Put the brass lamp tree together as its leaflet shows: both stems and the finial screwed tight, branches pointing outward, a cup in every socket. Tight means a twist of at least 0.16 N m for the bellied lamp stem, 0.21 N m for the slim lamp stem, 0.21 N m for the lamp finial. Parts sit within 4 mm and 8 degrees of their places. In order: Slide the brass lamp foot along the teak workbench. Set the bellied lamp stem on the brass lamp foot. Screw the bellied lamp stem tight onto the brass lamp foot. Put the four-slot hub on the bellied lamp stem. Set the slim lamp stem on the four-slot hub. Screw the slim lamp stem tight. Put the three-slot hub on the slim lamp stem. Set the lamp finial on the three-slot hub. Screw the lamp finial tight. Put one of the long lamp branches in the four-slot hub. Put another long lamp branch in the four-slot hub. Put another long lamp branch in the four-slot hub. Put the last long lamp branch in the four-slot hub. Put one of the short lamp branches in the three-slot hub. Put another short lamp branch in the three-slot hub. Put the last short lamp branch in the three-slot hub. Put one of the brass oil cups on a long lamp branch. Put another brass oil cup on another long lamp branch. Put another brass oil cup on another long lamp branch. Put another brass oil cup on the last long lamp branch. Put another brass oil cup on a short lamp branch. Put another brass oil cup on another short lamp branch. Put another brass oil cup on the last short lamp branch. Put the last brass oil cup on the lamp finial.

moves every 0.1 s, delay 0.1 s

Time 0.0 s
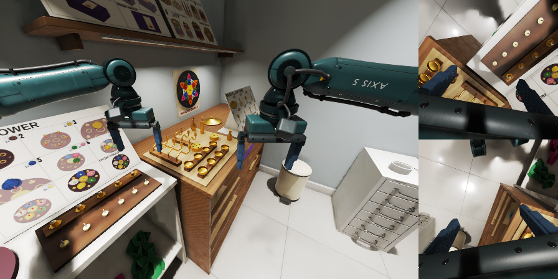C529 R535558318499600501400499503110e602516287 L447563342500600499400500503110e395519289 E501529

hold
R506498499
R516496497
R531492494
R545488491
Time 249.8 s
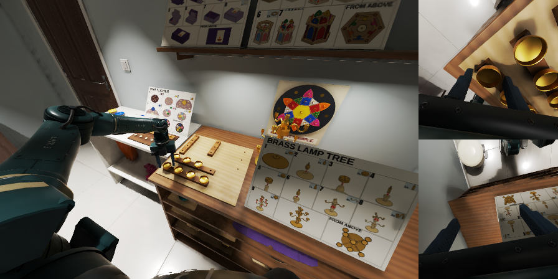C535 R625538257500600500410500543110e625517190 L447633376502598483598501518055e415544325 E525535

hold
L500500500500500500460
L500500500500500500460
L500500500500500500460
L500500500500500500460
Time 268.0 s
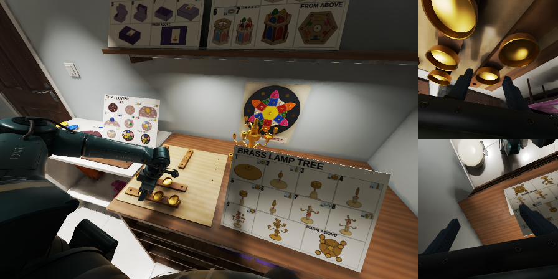C535 R625538257500600500410500543110e625517190 L431632338450586497504499400055e399546314 E525535

L499500500500500500460
L500500500500500500460
L500500500500500500460
L500500500500500500490
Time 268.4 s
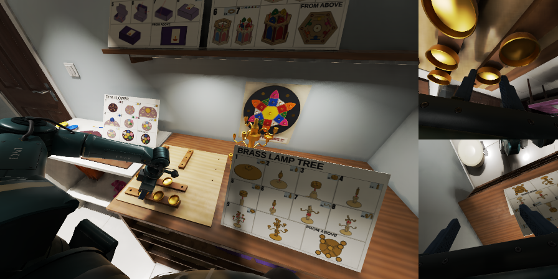C535 R625538257500600500410500543110e625517190 L431632338450586497504499400042e399546314 E525535

L500500500500500500490
L500498500500500500490
L500494500
L501487500500499500500
L501481501501498500500
L505474503505493498500
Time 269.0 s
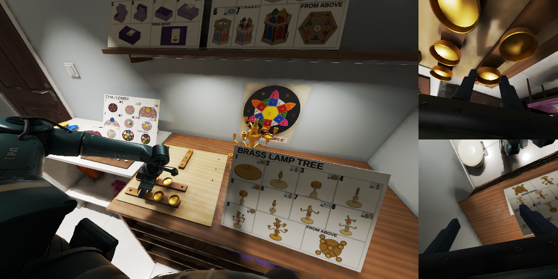C535 R625538257500600500410500543110e625517190 L431628338450586497505499400042e398545314 E525535

L511466507510485496500
L518457511515475493500
L524450515519466490500
L528449517520460489500
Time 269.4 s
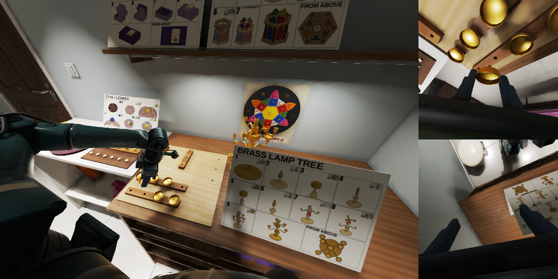C535 R625538257500600500410500543110e625517190 L438610342459591500539517409042e395541310 E525535

L530452519519458488500
L534462522517458487500e510486509
L539473525516458487500
L544484529514457486500
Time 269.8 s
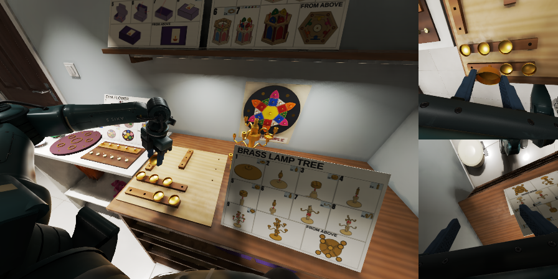C535 R625538257500600500410500543110e625517190 L450595350474596504582524448042e397538312 E525535

L548494531512456485500
L550499532510456485500
L551500533509455484500
L551500533507456483500e530499518
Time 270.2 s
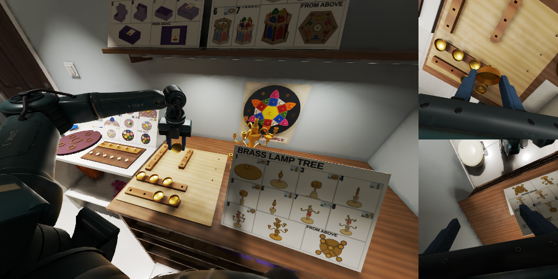C535 R625538257500600500410500543110e625517190 L473592364492599509598506519042e411535323 E525535

L551500533505456482500e532499517
L551500533503455482500e534500516
L550501533501456482500
L551500533499456481500
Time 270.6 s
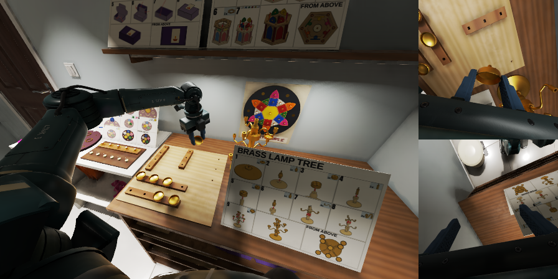C535 R625538257500600500410500543110e625517190 L492592376508599514572485568042e422535328 E525535

L550500533497456480500
L551499533496456479500
L550499534494458479500
L550499533492459479500
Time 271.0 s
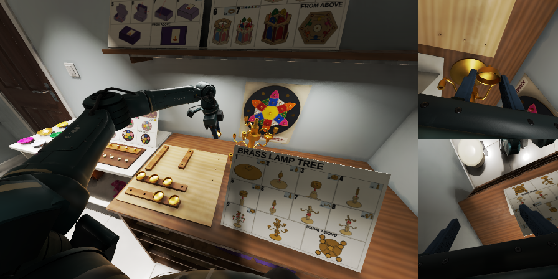C535 R625538257500600500410500543110e625517190 L516592391527594519504479598042e442539334 E525535

L550499533489459478500
L545500529489464480500
L535500523491472484500
L521500515495482490500
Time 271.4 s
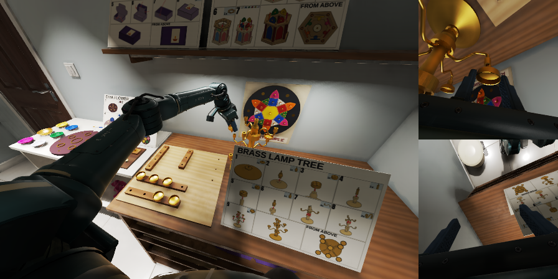C535 R625538257500600500410500543110e625517190 L533592402540589522455498589042e458542334 E525535

L508500507498492496500
hold
hold
hold
L498502498501500500500
